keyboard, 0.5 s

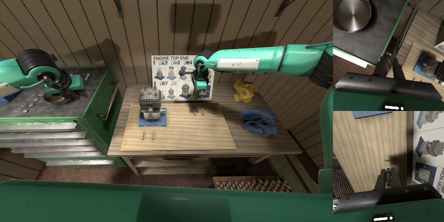R 163 475 501, 1 100 0, -6 0 100, 15. L -379 376 396, -12 91 39, 96 0 29, 23. Base. Head 2 50. Camera 641, 0 77 64, 100 0 0

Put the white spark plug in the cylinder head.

R> a86 r51 s4 q50 x15
